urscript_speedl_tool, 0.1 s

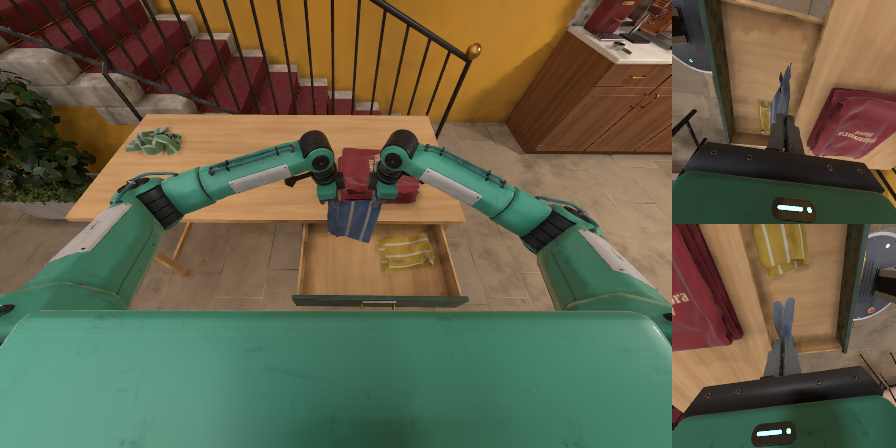R 121 551 430, -12 99 5, 1 5 -100, 4. L -2 547 427, 21 98 6, 0 -6 100, 3. Base. Head 0 57. Camera 1606, 0 84 54, 100 0 0

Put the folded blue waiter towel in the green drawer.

speedl(in_tool([0.111, -0.076, 0.048, 0.18, 0.00, 0.03]), a=5) # right
rq_move(251) # right
speedl(in_tool([-0.087, 0.085, 0.095, -0.18, 0.01, 0.04]), a=5) # left
rq_move(248) # left
set_base([0.000, 0.000, 0.00])
set_head([0.00, 0.00])
